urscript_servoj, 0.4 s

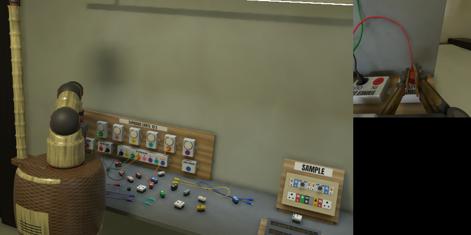R joints -33 70 17 39 -11 43 40, 769 439 86, 24 0 -97, -1 100 0, 11. Torso joints 433. Base. Camera -1093 -902 968, 91 32 -27, 35 -93 8
servoj([-0.5779, 1.2192, 0.2977, 0.6821, -0.1963, 0.7427, 0.7030])
rq_move(235)
set_torso([0.433])
set_base([0.000, 0.000, 0.0000])

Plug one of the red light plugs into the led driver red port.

servoj([-0.5768, 1.2272, 0.2925, 0.6740, -0.1953, 0.7472, 0.7007])
rq_move(255)
set_base([0.000, 0.000, -0.0001])
